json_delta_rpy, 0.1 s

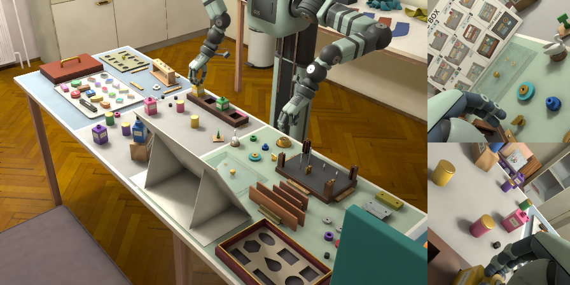R 434 -54 85, 0 1 -100, 99 -12 0, 10, tips 15 28 103, 19 47 104, 6 55 106, -8 35 48. L 433 451 109, -1 0 -100, -100 1 1, 51, tips 12 -8 104, 20 -70 105, 6 -71 106, -8 -34 56. Base. Camera 1495 1325 942, -53 -64 -56, -77 64 0

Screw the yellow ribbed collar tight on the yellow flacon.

{"right": {"rotation": {"roll": 0.0, "pitch": 0.0, "yaw": -10.0}, "grip": 0.00}, "left": {"position": {"x": -0.3, "y": 0.3, "z": 0.0}, "grip": 0.64}}
